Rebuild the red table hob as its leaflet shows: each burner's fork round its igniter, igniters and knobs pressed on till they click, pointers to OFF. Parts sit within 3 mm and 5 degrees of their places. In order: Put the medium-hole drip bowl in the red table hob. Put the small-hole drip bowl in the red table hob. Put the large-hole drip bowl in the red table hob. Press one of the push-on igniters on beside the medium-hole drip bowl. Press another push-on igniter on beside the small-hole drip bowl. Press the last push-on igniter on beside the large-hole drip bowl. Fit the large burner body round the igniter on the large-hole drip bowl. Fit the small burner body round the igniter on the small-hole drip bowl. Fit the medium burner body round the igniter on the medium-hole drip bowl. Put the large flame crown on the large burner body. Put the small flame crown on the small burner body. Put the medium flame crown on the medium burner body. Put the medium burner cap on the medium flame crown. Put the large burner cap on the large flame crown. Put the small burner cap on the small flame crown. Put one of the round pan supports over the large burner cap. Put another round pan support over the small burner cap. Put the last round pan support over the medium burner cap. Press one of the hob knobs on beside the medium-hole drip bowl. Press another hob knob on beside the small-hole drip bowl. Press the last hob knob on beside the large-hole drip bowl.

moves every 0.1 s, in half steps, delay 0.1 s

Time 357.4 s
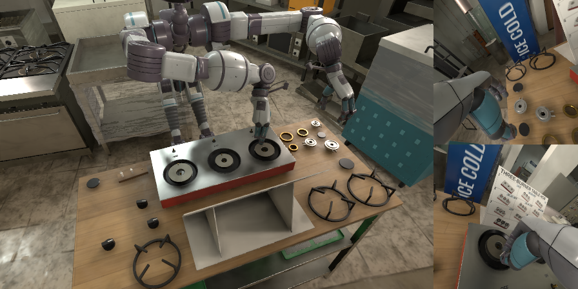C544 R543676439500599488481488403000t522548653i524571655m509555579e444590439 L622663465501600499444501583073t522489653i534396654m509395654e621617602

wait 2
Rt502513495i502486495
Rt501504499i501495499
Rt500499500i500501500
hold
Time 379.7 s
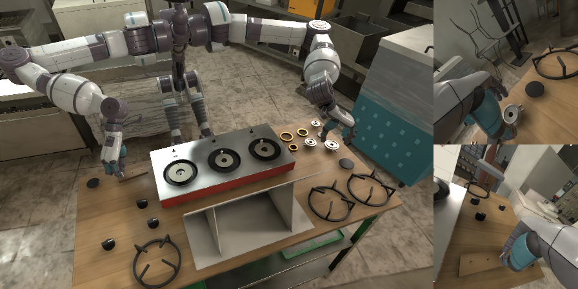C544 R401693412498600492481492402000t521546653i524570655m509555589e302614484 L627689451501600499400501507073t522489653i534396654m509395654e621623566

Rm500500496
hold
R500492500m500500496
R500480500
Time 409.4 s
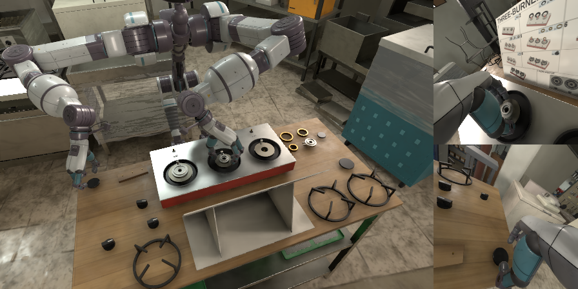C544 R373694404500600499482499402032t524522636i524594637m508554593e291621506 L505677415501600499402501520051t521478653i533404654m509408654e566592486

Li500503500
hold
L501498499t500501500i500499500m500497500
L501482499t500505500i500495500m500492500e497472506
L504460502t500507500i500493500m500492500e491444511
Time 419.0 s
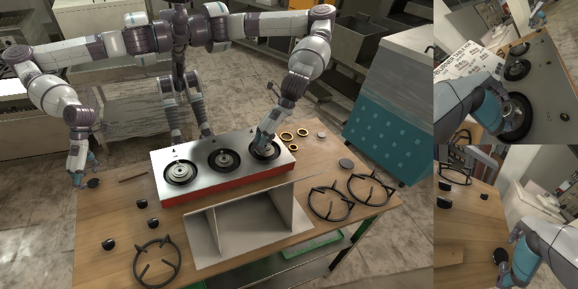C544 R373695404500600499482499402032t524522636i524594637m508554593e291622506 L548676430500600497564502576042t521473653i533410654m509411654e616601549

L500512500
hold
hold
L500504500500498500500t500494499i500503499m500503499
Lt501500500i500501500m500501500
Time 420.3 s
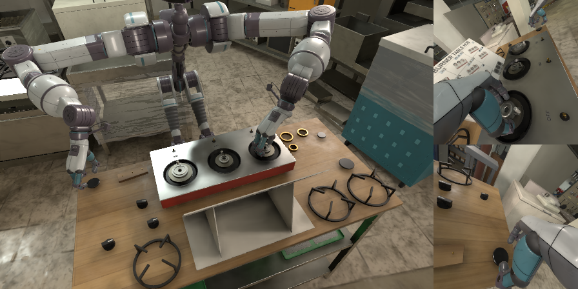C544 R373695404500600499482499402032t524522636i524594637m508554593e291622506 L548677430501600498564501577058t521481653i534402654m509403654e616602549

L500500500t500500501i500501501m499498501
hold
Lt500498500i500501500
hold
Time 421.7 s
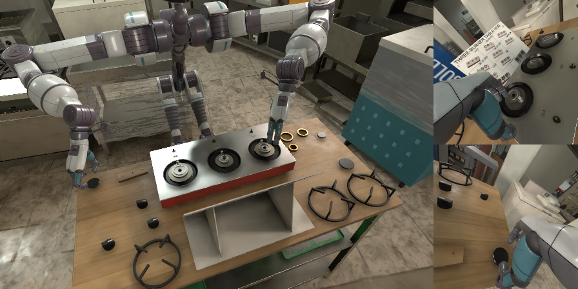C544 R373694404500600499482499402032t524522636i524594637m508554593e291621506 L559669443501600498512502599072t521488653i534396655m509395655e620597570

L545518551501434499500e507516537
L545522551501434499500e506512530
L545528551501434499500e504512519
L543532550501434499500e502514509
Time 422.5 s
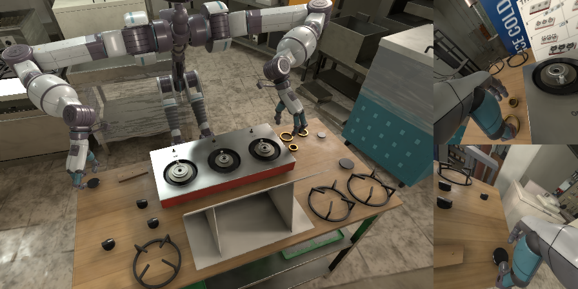C544 R373694404500600499482499402032t524522636i524594637m508554593e291621506 L578682464499600498425501567072t521488653i534396655m509395655e621604577

L515552516503472497500
L507534507503488497500
L501514501501496499500
hold
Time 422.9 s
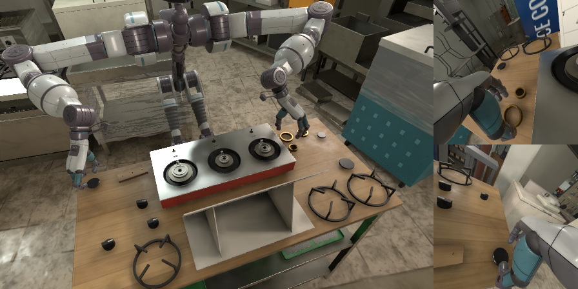C544 R373695404500600499482499402032t524522636i524594637m508554593e291621506 L581691467500600499414501552072t521488653i534396655m509395655e621606573

hold
hold
hold
L499510501
L497520503
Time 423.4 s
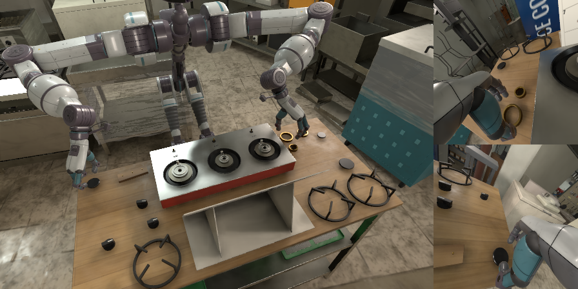C544 R373694404500600499482499402032t524522636i524594637m508554593e291621506 L581691467501600499414501552072t521488653i534396655m509395655e621606573

L499528501e498502489
L500530500
L500524500
L499516501
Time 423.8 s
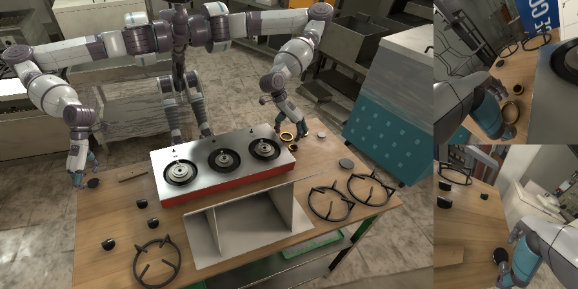C544 R373695404500600499482499402032t524522636i524594637m508554593e291622506 L580697467501600499414501552072t521488653i534396655m509395655e621607571

hold
Lm501501500
L500504500
hold
Lt500498500i500502500m500502500
Lt500495500i500505500m500505500
hold
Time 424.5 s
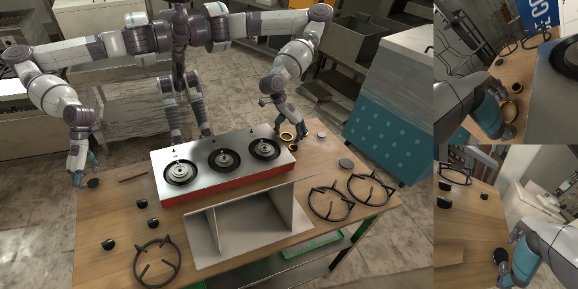C544 R373694404500600499482499402032t524522636i524594637m508554593e291622506 L580698468501600499414501551072t521488653i534397655m509395654e621607571

Lt500495500i500505500m500505500
Lt500495500i500505500m500505500
Li500505500m500505500
Lt500495500i500505500m500505500
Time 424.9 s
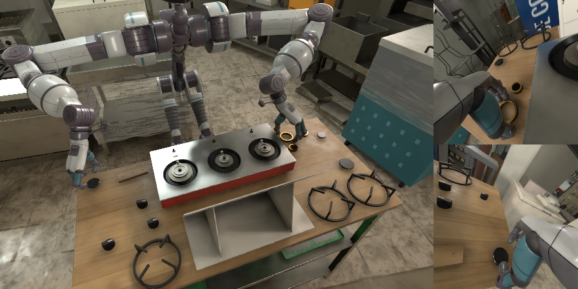C544 R373694404500600499482499402032t524522636i524594637m508554593e291622506 L580698467501600499414501552062t521485653i534403655m509401654e621607571

Li500505500m500505500
Lt500495500i500505500m500505500
Li500501500m500505500
Lt500499500i500501500m500501500
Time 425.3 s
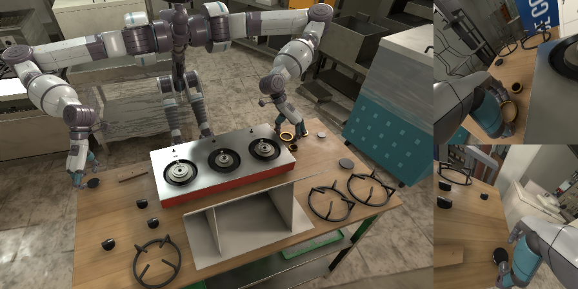C544 R373694404500600499482499402032t524522636i524594637m508554593e291622506 L580698467500600499414501552054t521482653i534408654m509407654e621607571

Lt501494499i500503499m500501499
Lt501489499i499505499m500503499
Lt501487499i499506499m500505499
hold
Lt501487499i500507499m500506499
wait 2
L500484500
L497460497
L486430491e496474496
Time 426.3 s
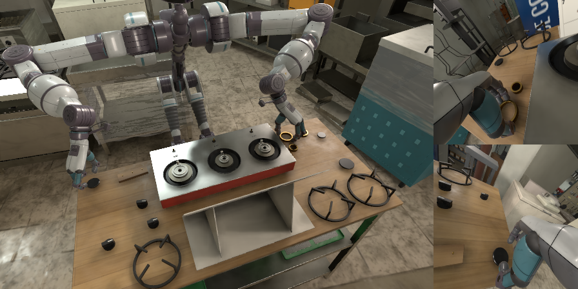C544 R373695404500600499482499402032t524522636i524594637m508554593e291622506 L580695467500600499414501552053t521481653i534408654m509408654e621606572

L472412485e494460484
L452408471500498500500e486452453
L434420463e480452428
L421426453501496499500e474444410
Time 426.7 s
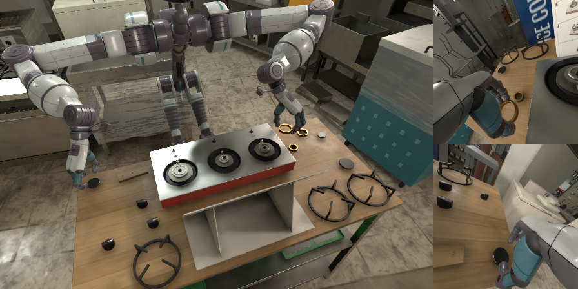C544 R373694404499600499482499402032t524522636i524594637m508554593e291621506 L573678463500600499414501551053t521481653i534408654m509408654e619597564

L416440450503496500500e464448397
L410448447503496500500e459456391
L406454445e451456390
L404466447500496500500e443460392
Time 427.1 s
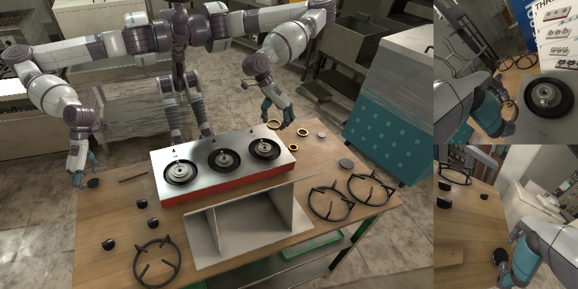C544 R373694404499600499482499402032t524522636i524594637m508554593e291621506 L554665453500600500412500548053t521481653i534408654m509408654e611587542

L403470445500496500500e438464394
L402472444500496500500e435472397
L402478444e429478400
L400484442501496501500e423480402
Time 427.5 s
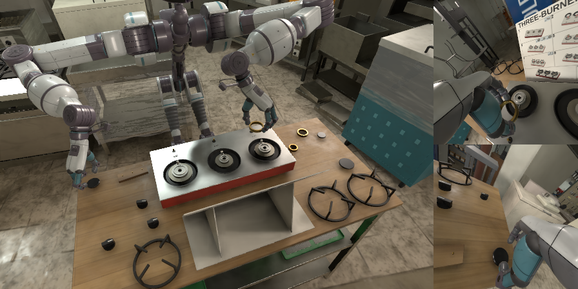C544 R373694404499600499482499402032t524522636i524594637m508554593e291621506 L534659441500600500411500546053t521481653i534408654m509408654e597581520

L400486442e420486408
L400490442500496500500e416490412
L400494442500496500500e411494416
L400496442499496501500e408496421
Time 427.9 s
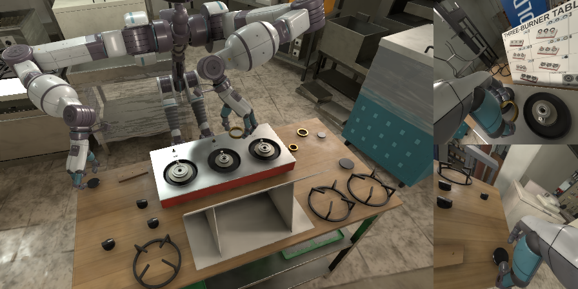C544 R373695404499600499482499402032t524522636i524594637m508554593e291621506 L513657429500600501410500543053t521481653i534408654m509408654e579579500

L399502444499496501500e405496427
L399506444499496501500e391476435
L399508444500496500500e389476442
L402512444e393500443
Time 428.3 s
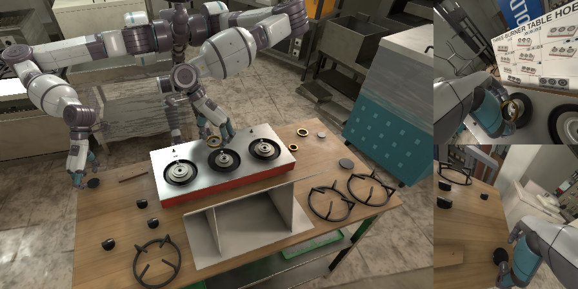C544 R373694404499600499482499402032t524522636i524594637m508554593e291621506 L491658416499600501408499540053t521481653i534408654m509408654e556575486

L403520445499496501500e400522445
L407534447499496501500e404532449
L417542451499496501500e410538455
L441548465
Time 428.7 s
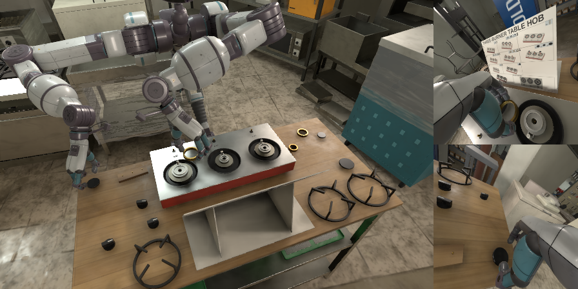C544 R373694404499600499482499402032t524522636i524594637m508554593e291621506 L471663405499600502407499537053t521481653i534408654m509408654e536581475

L465546480497498500500
L488526492
L499510499
hold
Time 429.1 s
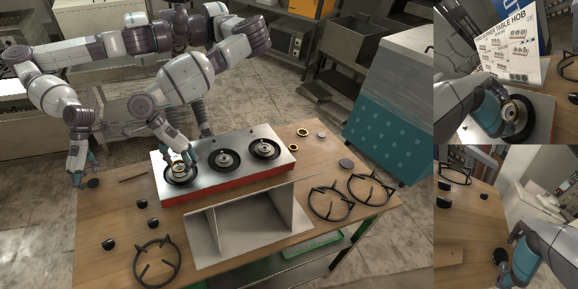C544 R373695404500600499482499402032t524522636i524594637m508554593e291621506 L464671401500600501407499536053t521481653i534408654m509408654e530586472

hold
hold
hold
hold
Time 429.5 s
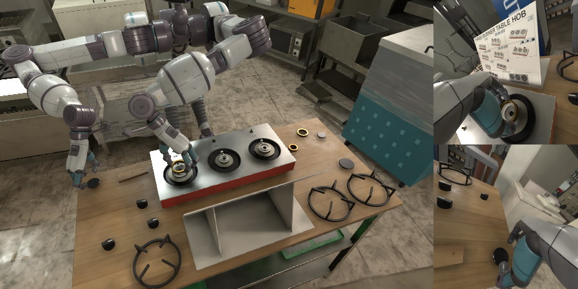C544 R373695404500600499482499402032t524522636i524594637m508554593e291621506 L464671401499600501407499536053t521481653i534408654m509408654e530586472

L500498500
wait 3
L499502501
L499506501
L500510500
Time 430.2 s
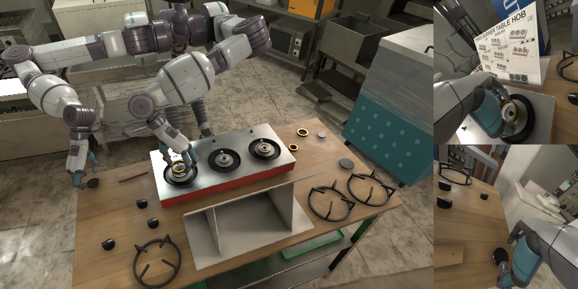C544 R373694404500600499482499402032t524522636i524594637m508554593e291621506 L464671401499600501407499536053t521481653i534408654m509408654e530587472

L499512499
L499514499
L500514500
L501510501
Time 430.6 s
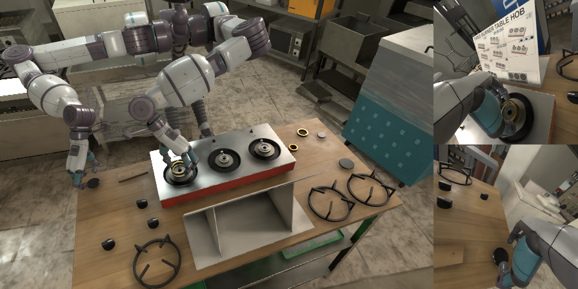C544 R373695404500600499482499402032t524522636i524594637m508554593e291621506 L464674401499600501407499536053t521481653i534408654m509408654e530588472

hold
L500500500
hold
Lt501490499i499505500m500504499
Lt500497500i500502500m500502500
Lt500501500i500499500m500499500
hold
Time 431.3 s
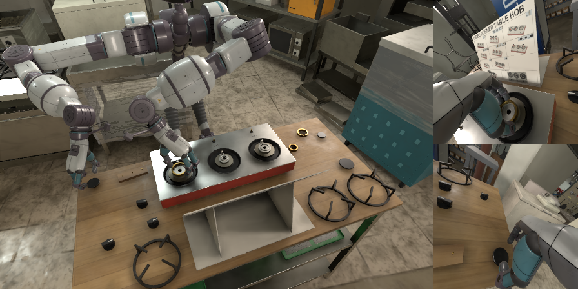C544 R373694404500600499482499402032t524522636i524594637m508554593e291621506 L464674401499600501407499536057t521483653i534406655m510406655e530589471

Li500499500m500499500
Lt500501500i500499500m500499500
Lt500503500i500497500m500497500
Lt500507500i500492500m500492500
Lt500504500
Lt500501500
Lt500498500i499498500
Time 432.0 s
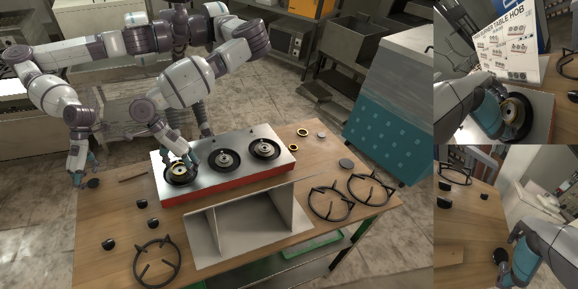C544 R373694404500600499482499402032t524522636i524594637m508554593e291621506 L464674401499600501407499536069t521488653i534399655m510398655e530589471

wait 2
L500480500e498482504
L506458503
L528440512
L554440523
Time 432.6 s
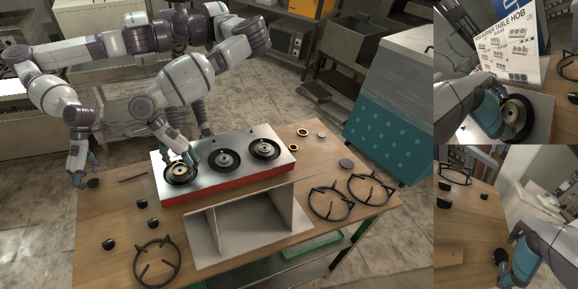C544 R373695404500600499482499402032t524522636i524594637m508554593e291621506 L465669401499600501407499536068t521487653i533398655m510398655e533584473

L582446530e579460539
L596458536e589462546
L603470541e593470550
L602476542e593478553
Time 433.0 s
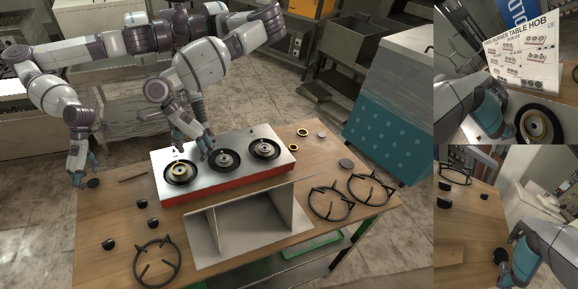C544 R373694404500600499482499402032t524522636i524594637m508554593e291621506 L482658408499600500407499536068t521487653i533398655m510398655e551576483

L603484541e590484556
L605486540e588488560
L606494541e589494564
L606496544e586498567
